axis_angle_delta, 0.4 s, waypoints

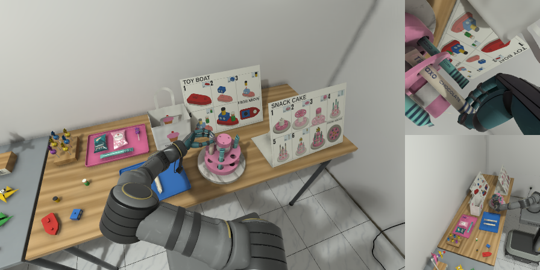R 473 -59 195, -27 -96 -1, 96 -27 0, 16, tips 13 24 105, 18 52 105, 3 53 105. Base. Camera 14 134 773, 63 -22 -75, -33 -94 0

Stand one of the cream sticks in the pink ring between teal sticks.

position: 0.0 0.0 -1.3; rotation: 0.72 0.05 0.69 0.4; gripper: 0.2; thumb: 0.0 0.6 -0.1; index: 0.0 -0.3 -0.1; middle: 0.0 -0.2 -0.1
base: 0.0 0.0 0.0
